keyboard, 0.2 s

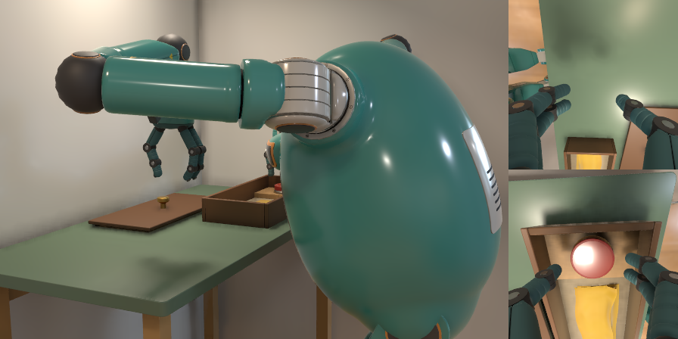R 92 297 1821, -1 100 0, 90 0 -43, 84, tips 0 -51 146, 12 50 147, -12 49 147. L -163 206 1292, 0 100 0, -90 0 44, 60, tips 0 39 145, 12 -38 146, -12 -38 146. Base. Camera 377, 0 16 99, 100 1 0

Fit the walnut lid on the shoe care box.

R> a18 r27 s8 x24 thumb 0 10 0 index 0 -9 0 middle 0 -9 0
